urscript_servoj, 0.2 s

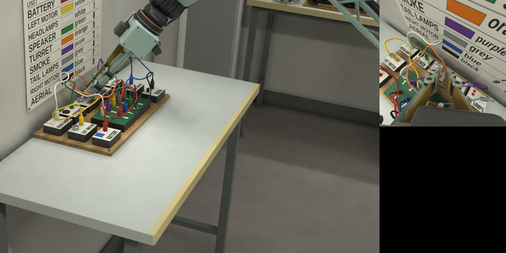R joints 26 58 69 50 42 -91, 1085 -328 848, 53 30 -79, 50 -87 0, 19. Torso joints 25. Camera 310 1178 1577, 27 -86 -44, -94 -34 8
servoj([0.4565, 1.0075, 1.2061, 0.8650, 0.7254, -1.5875])
rq_move(228)
set_torso([0.025])

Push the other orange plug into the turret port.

servoj([0.4621, 0.9955, 1.2139, 0.8611, 0.7325, -1.5871])
rq_move(218)
